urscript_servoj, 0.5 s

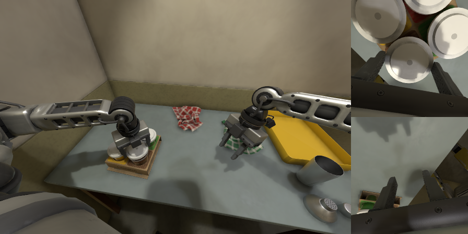R joints 91 25 -101 89 -71 76 -78, 422 -45 157, -23 20 -95, -66 -75 1, 48. L joints 45 73 -60 133 -113 90 -67, 319 286 116, 6 7 -100, 83 -56 1, 87. Torso joints 430. Base. Camera 118 33 531, 69 29 -66, 39 -92 0
servoj([1.5925, 0.4441, -1.7562, 1.5602, -1.2368, 1.3261, -1.3668]) # right
rq_move(143) # right
servoj([0.7911, 1.2658, -1.0445, 2.3136, -1.9739, 1.5788, -1.1723]) # left
rq_move(54) # left
set_torso([0.430])
set_base([0.000, 0.000, 0.0000])

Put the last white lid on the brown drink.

servoj([0.7787, 1.2243, -1.0809, 2.3569, -2.0924, 1.6317, -1.0971]) # left
rq_move(64) # left
set_base([0.000, 0.000, -0.0004])
